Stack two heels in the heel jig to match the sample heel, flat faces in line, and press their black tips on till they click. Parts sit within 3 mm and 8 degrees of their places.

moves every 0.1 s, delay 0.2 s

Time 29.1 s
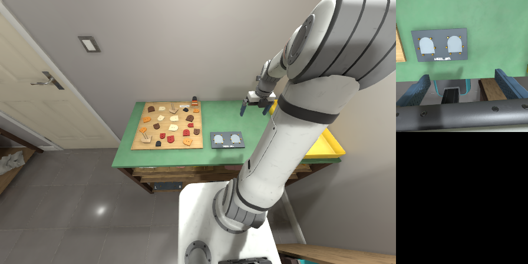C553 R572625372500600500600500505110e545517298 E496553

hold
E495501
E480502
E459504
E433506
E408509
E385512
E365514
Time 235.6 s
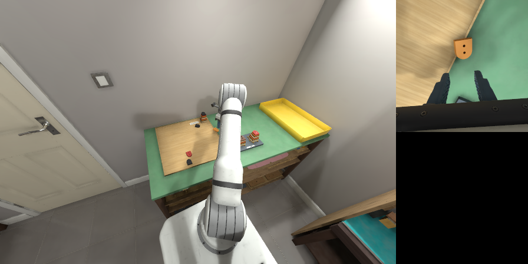C545 R545673441499600500561500579042e532566364 E475545

hold
R501504503500500500516
R501509507500499500500
R501510508502492501500
R501507507504484502500
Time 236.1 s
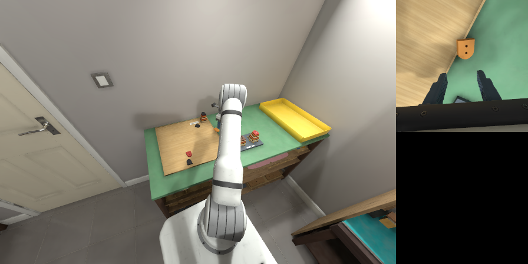C545 R545675442499600500560500580055e532566364 E475545

R501505505505476503500
R500505505506471505500
R499504504506469506500
R498503503506468506500
R498503503505468507500
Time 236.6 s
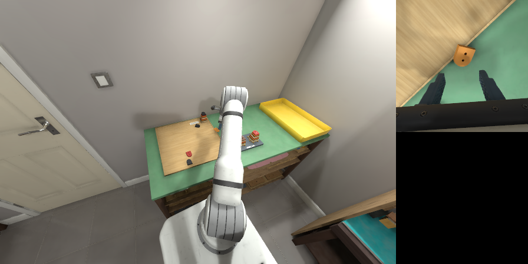C545 R545679445492599506526496596058e535569365 E475545

R498503503504468508500
R498503503503468508500
R499503501502468508500
R499503501501468508500
R499504501500469508500
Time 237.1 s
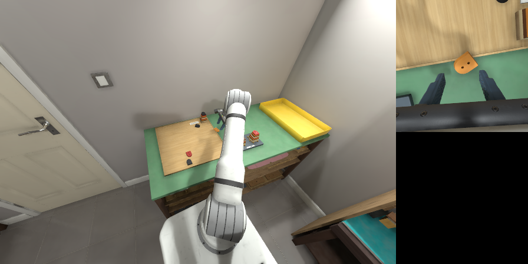C545 R544680447475597504468488594058e539574367 E475545

R499505501499472508500
R500506502499476507500
R501507503499485504500
R501507504
R500504503
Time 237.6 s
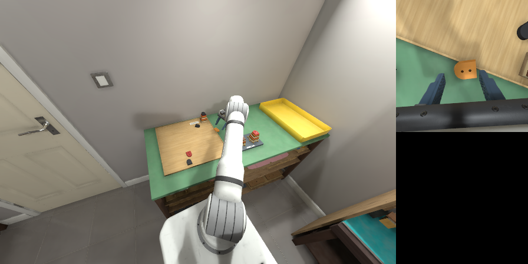C545 R544683448464592488428481567058e543591372 E475545

hold
R500500500
hold
R500500500
R499502501501500500500
R497504502
R496504502
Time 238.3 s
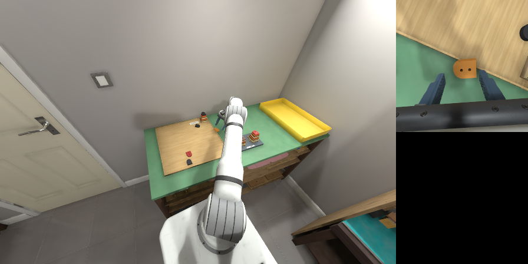C545 R544684449464592486427481566058e543596373 E475545

R496505502501501500500
R496507500
R496508499
R496509499
R496509499
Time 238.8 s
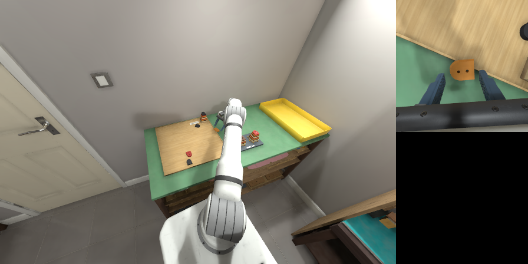C545 R542687449464592488428480566058e542597373 E475545

R497507498
R498505499
hold
hold
hold
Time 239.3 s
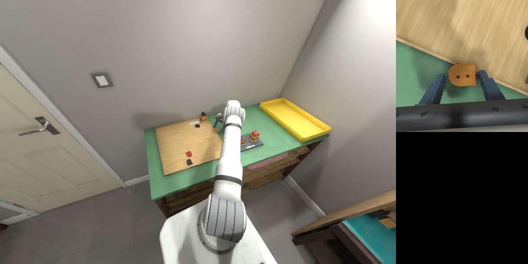C545 R541691449464592488428480566058e542598374 E475545

R500500500500500500484
hold
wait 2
R501499499500500500491
hold
R500500500
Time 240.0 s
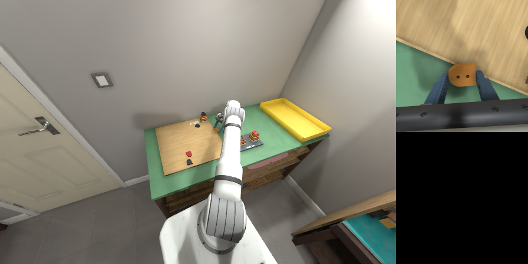C545 R541692449464592488428480566046e542599374 E475545

R500500500500500500504
R500500500
hold
hold
hold
hold
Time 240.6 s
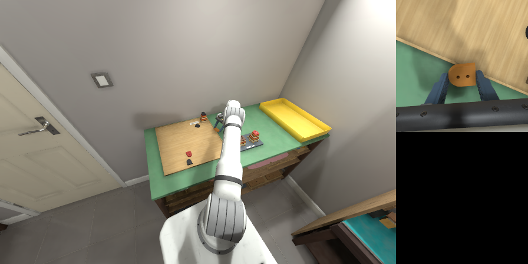C545 R541692449464592488428480566046e542599374 E475545

R500493500
R501486499
R505480495500502499500
R510479491500505499500
R513482490500515499500
R514487490500526498500
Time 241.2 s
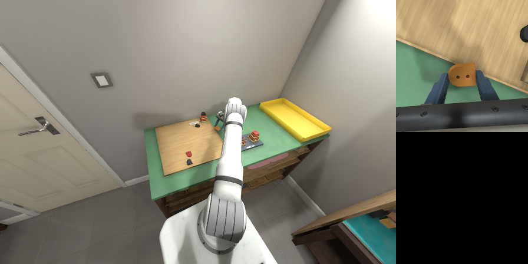C545 R542686448464593489429481568046e542594373 E475545

R514490491500531496500
R512492492500532496500
R511493493499533496500
R512493493499534497500
R512493493499533497500
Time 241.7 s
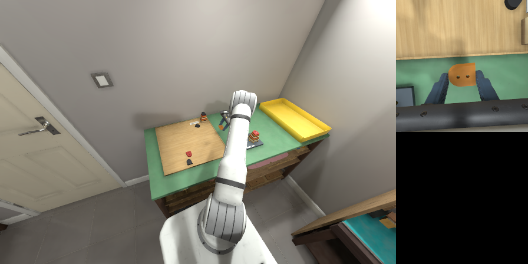C545 R549680443468595506470483594046e545575366 E475545

R512493493498533496500
R512493493497533497500
R512493492497533497500
R512494491497534498500
R512493491497534498500
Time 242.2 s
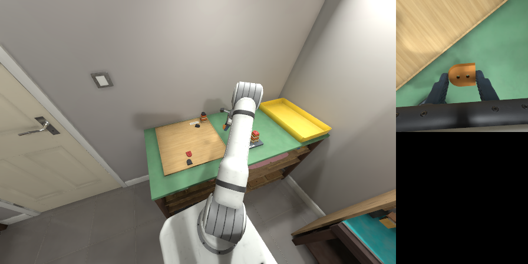C545 R556676439482596519530487594046e544562359 E475545

R512493491497533498500
R512493491496533499500
R512494490496534500500
R512494490496534500500
R511494490496534500500
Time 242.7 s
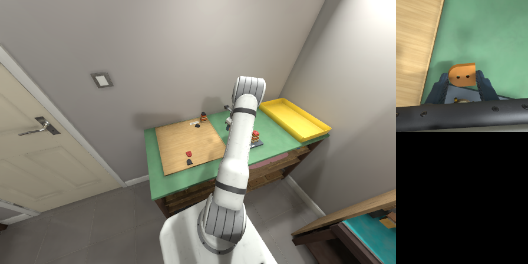C545 R562673434497598520580490560046e542556355 E475545

R511493490496534500500
R511493490497533501500
R511493489497533502500
R510494489497534502500
R510494489497534502500
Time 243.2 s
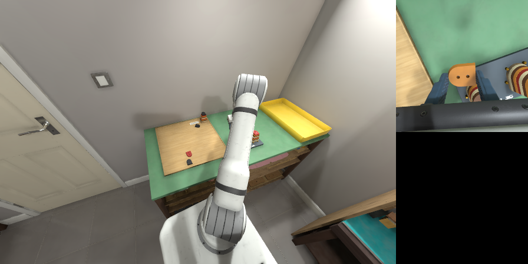C545 R568669428506599512600493502046e542553353 E475545

R510494489497534503500
R511494489497533503500
R510495490498533503500
R509495490499534503500
R510495489499534504500
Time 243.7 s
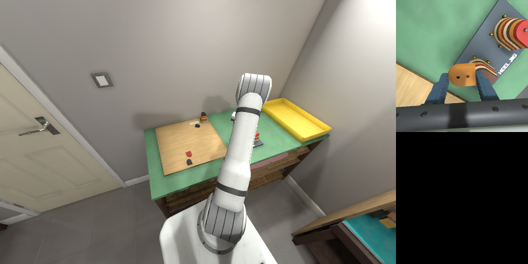C545 R573666423506600502582496443046e544552351 E475545

R512496488500532504500
R515497486500526503500
R516498484500520502500
R514500487500511501500
R510502491500504500500
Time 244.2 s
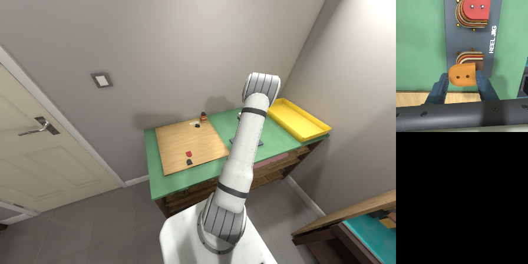C545 R580664416500600500540500408046e549551348 E475545

R504502496
R501501499
hold
hold
R497500499
R494500498
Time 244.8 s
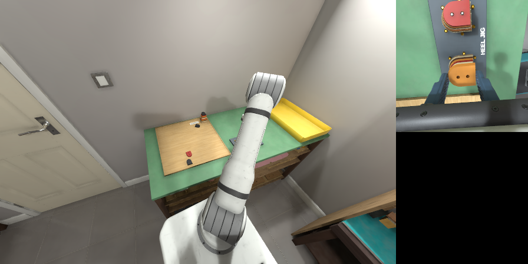C545 R583665413500600500533500406046e551550346 E475545

R492501497
R491503496
R492505497
R494506499
R497507499
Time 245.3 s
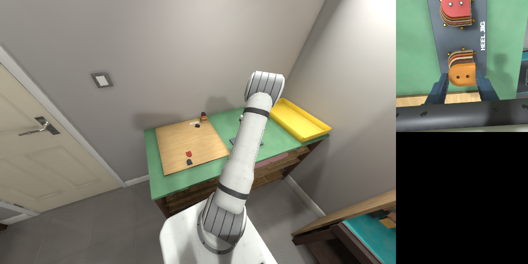C545 R580666411500600500534500406046e550549346 E475545

R500506499
R501505500
R500505500
R500505500
R500505500
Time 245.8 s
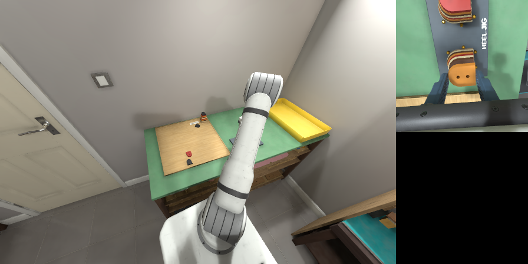C545 R579669411500600500534500406046e549550347 E475545

hold
R500501500
hold
hold
R500506500
R500511500
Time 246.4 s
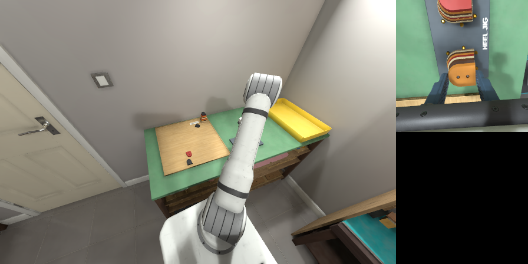C545 R579671411500600500533500406046e550551348 E475545

R500510500
R500505500
hold
hold
R500501500500500500512
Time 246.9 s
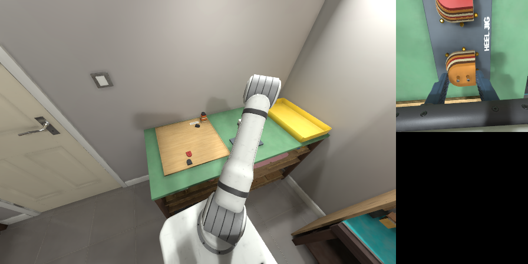C545 R579674411500600500534500406046e550553349 E475545

hold
hold
hold
hold
hold
R500496500
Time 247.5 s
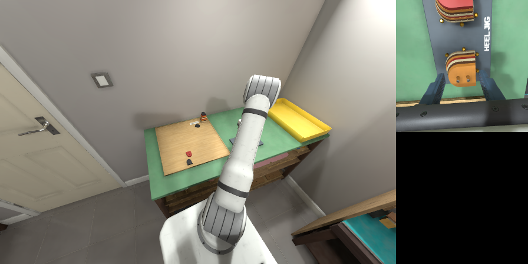C545 R579675411500600500534500406058e550553349 E475545

R500491500
R497487499
R491488497
R481492495
R469498492
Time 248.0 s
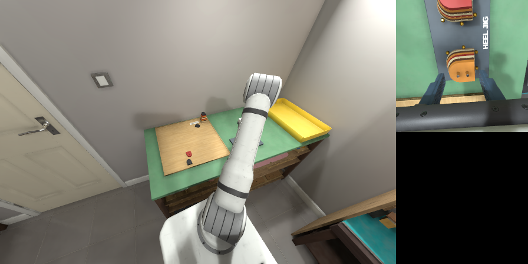C545 R578671411500600500533500406058e550551348 E475545

R459502490500499500497
R453506488
R451507487500499501500
R450507486500499501500
R450507487500499500500
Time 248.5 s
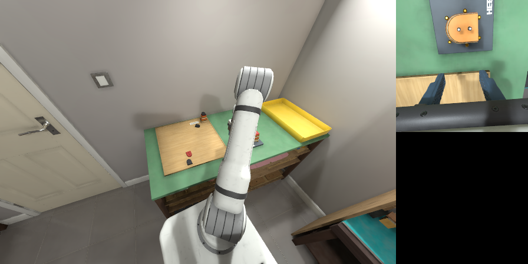C545 R558671406500600500534500406055e540545346 E475545

R450507487500499500500
R450507487
R450507487500499501500
R450507487
R450507487500499501500
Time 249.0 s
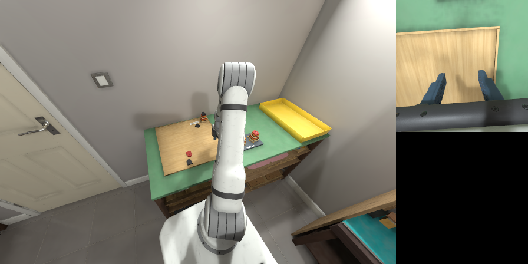C545 R531675399500600500536500407055e526542345 E475545

R450508486499498500500
R450508486
R452508488500499501500
R456508488
R462508489
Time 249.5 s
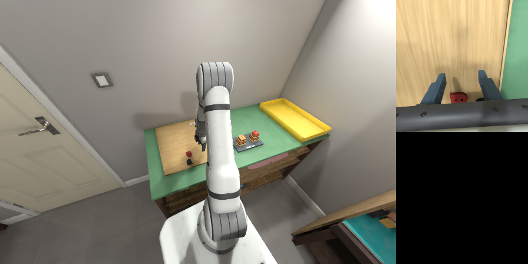C545 R504680393501600499538499408055e511541345 E475545

R469508492
R477506495
R485505496
R492503497
hold
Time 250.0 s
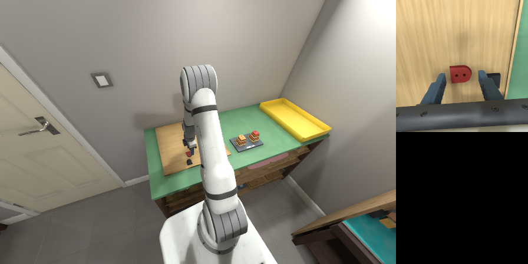C545 R487684388500600500538500408055e500544345 E475545

R500500500
hold
hold
R498506500
R497513500
R497516500
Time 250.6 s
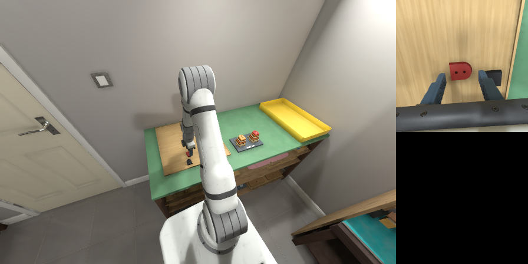C545 R486684388500600500538500408055e498544345 E475545

R498515499
R499510499
R500505500
R500502500
hold
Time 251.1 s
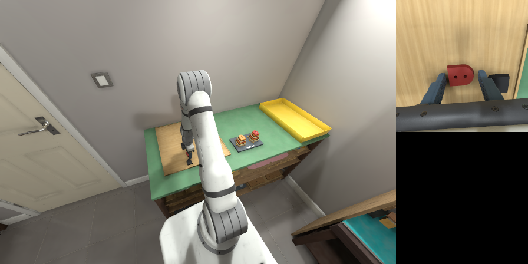C545 R485692388500600500539500408055e496549349 E475545

hold
R500499500500500500483
hold
hold
hold
hold
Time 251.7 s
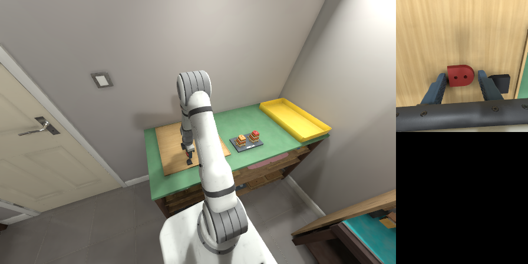C545 R484692388500600500538500408050e496549349 E475545

hold
R500500500500500500492
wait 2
R500493500
R502486500
R509482502
R517483504500497500500
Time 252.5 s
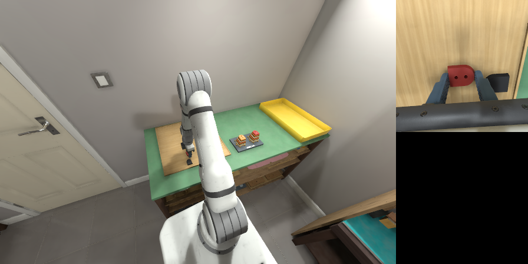C545 R485690388500600500539500408043e496549349 E475545

R527484507500488500500
R534486508500479499500
R535489508500472499500
R532491508500468500500
R529492508500466500500
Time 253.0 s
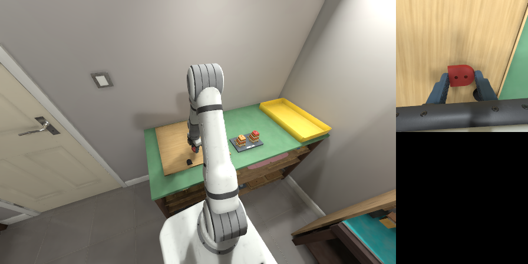C545 R497682391500600500558500418043e504543345 E475545

R529492507500465499500
R529492507500465499500
R528492507500465499500
R528492507500466500500
R528492508500466500500
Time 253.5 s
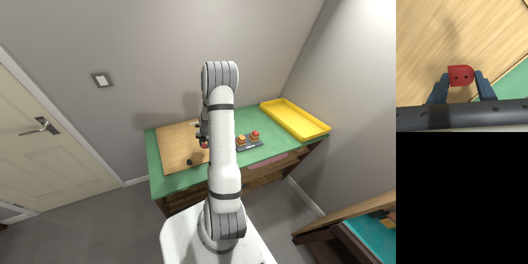C545 R513677395500600500595500469043e514541344 E475545

R529492508500465500500
R529492507500465499500
R529492507500466499500
R528492507500466499500
R528493507500465500500
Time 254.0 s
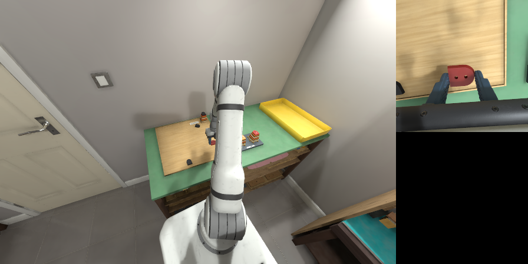C545 R528673398500600500595500532043e523540343 E475545

R529492507500465500500
R529492507500465500500
R528492507500465499500
R528493507500466499500
R529492507500466500500
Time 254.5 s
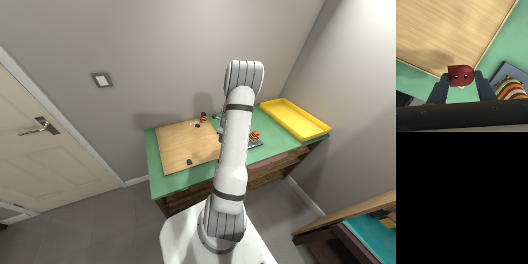C545 R544669402500600500556500583043e531540343 E475545

R529492508500465500500
R529493507500465500500
R531494508501466500500
R534495509501469500500
R533497508500478499500
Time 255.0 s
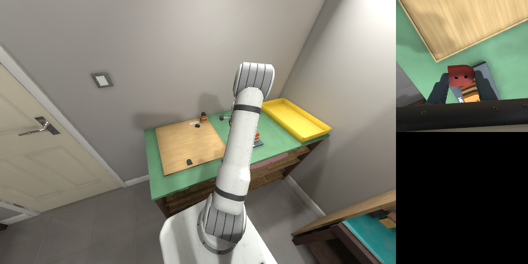C545 R559665406500600500495500600043e538541342 E475545

R529500507500487499500
R522503505500494500500
R514503503
R506502502
hold
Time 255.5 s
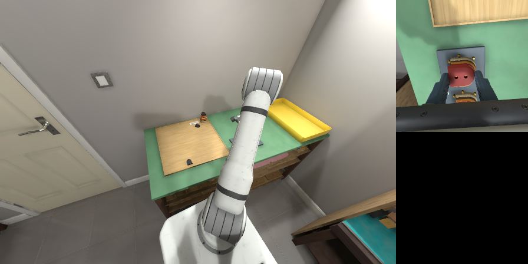C545 R574665409500600500466500594043e546545344 E475545

hold
R500499500
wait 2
R504500501
R507501502
R509502503
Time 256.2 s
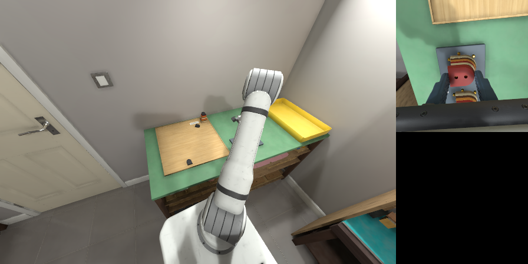C545 R575665410500600500466500594043e547546345 E475545

R509503503
R507504503
R505506502
R503506501
R501506500
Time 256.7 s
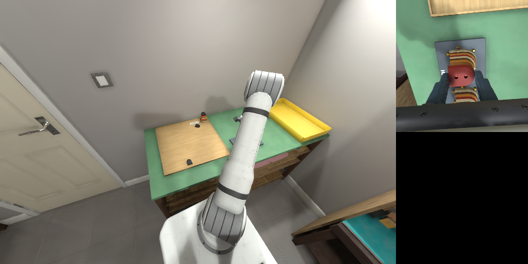C545 R579666411500600500466500594043e549549346 E475545

R500505500
R499505500
R500505500
R500505500
R500503500
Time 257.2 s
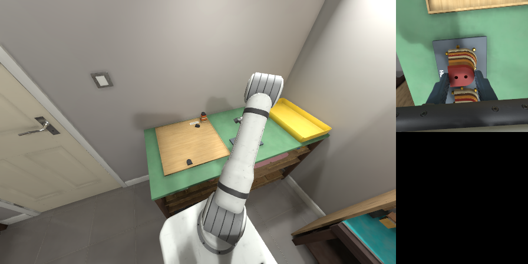C545 R580669412500600500466500594043e550550347 E475545

hold
hold
R500502499
R500504499
R500504500
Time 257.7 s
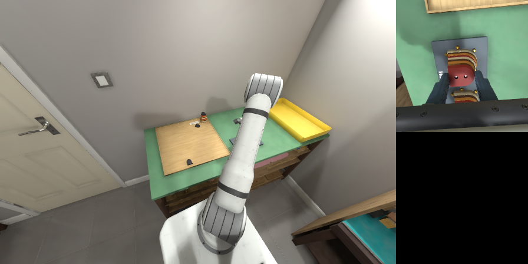C545 R580671412500600500466500594043e550551348 E475545

R500503500
hold
hold
R500500500
hold
R500500500500500500512
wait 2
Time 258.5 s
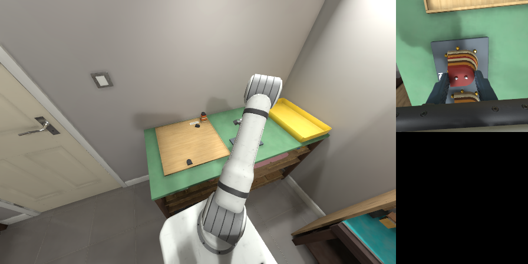C545 R580673411500600500466500594043e551552348 E475545

hold
hold
hold
R500499500
R500493500
R499487501500500500497
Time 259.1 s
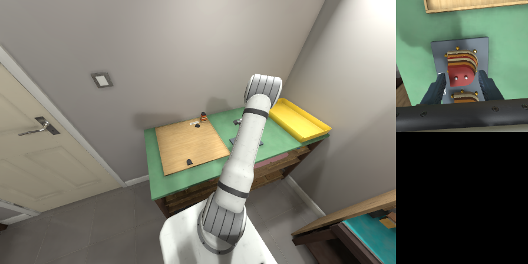C545 R580673411500600500466500594055e551552348 E475545

R492486504500501500500
R484488509500502500500
R473493517500509500500
R465497522500518500500
R462502523500526500500
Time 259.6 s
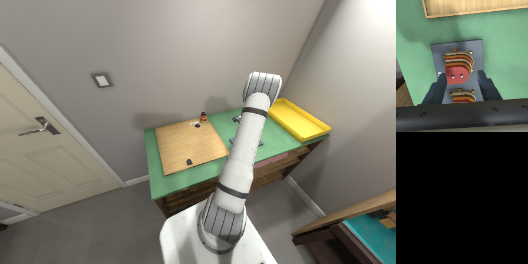C545 R576667413500600500468500595052e548550347 E475545

R464505522500531500500
R465506521500534500500
R465507521500535500500
R464508521500534501500
R465508521501534501500
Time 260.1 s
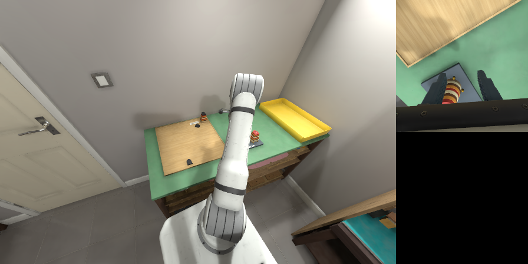C545 R558668425501600500515500599052e538553354 E475545

R465508521501535500500
R465508521500535500500
R465509521500534500500
R465509521500534500500
R465508521500535501500
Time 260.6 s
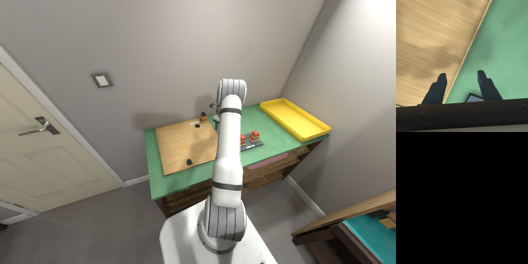C545 R539673437501600500572500570052e529561361 E475545

R465508521501535501500
R465509521501534500500
R465509521500534500500
R465510521500532501500
R465511521500529501500
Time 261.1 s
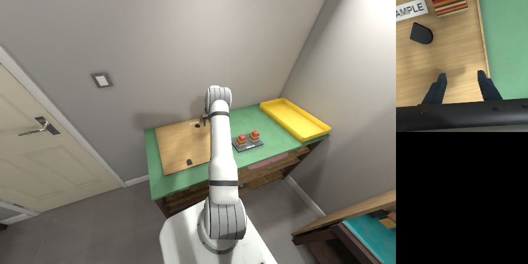C545 R520677449501600500599499513052e519572368 E475545

R468510519501520500500
R473509516501510500500
R482507511500504500500
R490505506
R495503503
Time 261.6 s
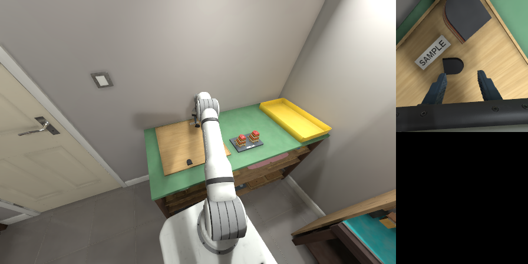C545 R503683459500600500595499470052e510589374 E475545

hold
hold
hold
hold
R501506500
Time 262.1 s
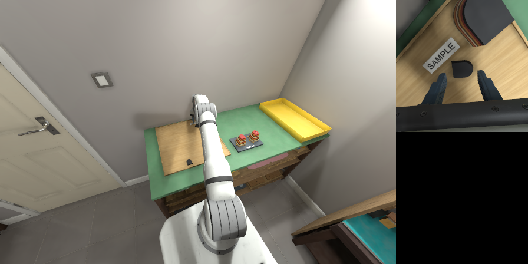C545 R500684461500600499595499469052e508593375 E475545

R502512499
R502515499
R501514500
R500511500
R500506500
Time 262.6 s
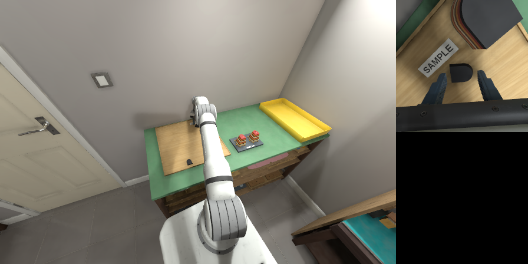C545 R500689461500600499595499469052e508595375 E475545

hold
R500500499
R500500499500500500479
hold
hold
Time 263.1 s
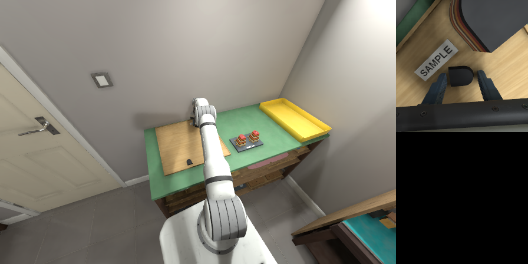C545 R500692461500600499595499469052e508598376 E475545

hold
hold
hold
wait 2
R500493500
R501487500
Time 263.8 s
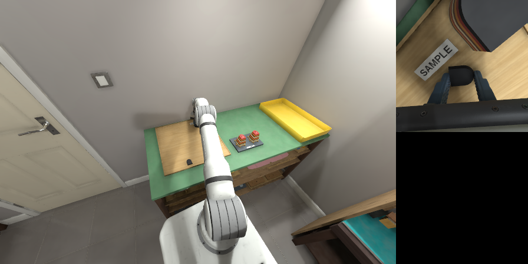C545 R500692461500600499595499469040e508597376 E475545

R506483498
R514483494500499500500
R526484489500495500500
R537486486500489500500
R543488483500480500500
